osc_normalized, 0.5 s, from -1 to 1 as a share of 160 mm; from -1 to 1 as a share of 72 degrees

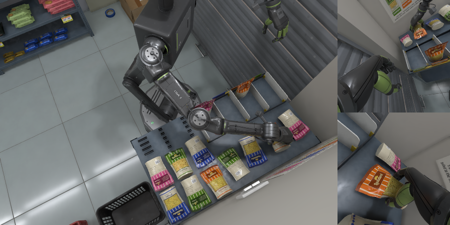R 685 -208 42, 12 -12 -99, 71 70 0, 61, tips 15 10 125, 24 86 125, 6 85 125, -10 41 61, -21 40 55. L 468 187 256, -2 0 -100, -91 42 2, 46, tips 15 -16 124, 21 -77 125, 4 -77 125, -12 -78 121, -28 -80 109. Base. Camera 388 -696 1170, -20 33 -92, 91 42 -4

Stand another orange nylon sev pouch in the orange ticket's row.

[-0.103, 0.104, 0.566, 0.108, 0.090, -0.156, -0.24, -0.005, -0.017, 0.000, 0.000, 0.000, 0.000, 0.000, 0.000, 0.000, 0.001, -0.006, 0.011, -0.002, -0.006, 0.014, 0.197, -0.394, 0.136, 0.011, 0.083, 0.245, 0.06, 0.000, 0.000, 0.000, 0.000, 0.000, 0.000, 0.000, 0.000, 0.000, 0.000, 0.000, 0.000, 0.000, 0.000, 0.000, 0.000, 0.000, 0.000]
